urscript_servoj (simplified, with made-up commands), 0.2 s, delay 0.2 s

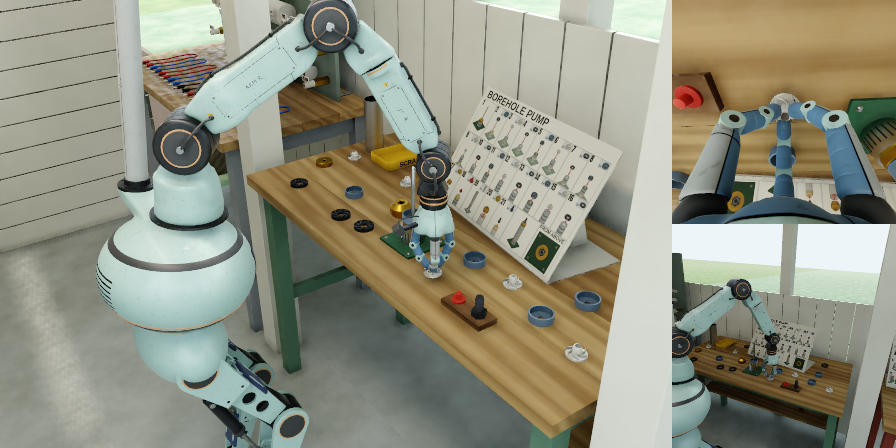R joints 32 42 103 9 28 -97, 400 -270 39, 1 0 -100, 54 84 0, 10, tips 0 -12 146, 12 7 146, -12 6 146. Torso joints 274. Base. Camera -421 -1302 880, 43 76 -49, 86 -52 -6
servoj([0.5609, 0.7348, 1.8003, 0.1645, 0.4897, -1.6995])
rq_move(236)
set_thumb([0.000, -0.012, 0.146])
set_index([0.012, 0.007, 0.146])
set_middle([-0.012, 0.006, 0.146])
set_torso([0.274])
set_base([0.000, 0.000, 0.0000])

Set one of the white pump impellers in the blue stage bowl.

servoj([0.5178, 0.5804, 1.8359, 0.1268, 0.6046, -1.6158])
rq_move(255)
set_thumb([0.000, -0.004, 0.142])
set_index([0.002, 0.001, 0.140])
set_middle([-0.002, 0.001, 0.140])
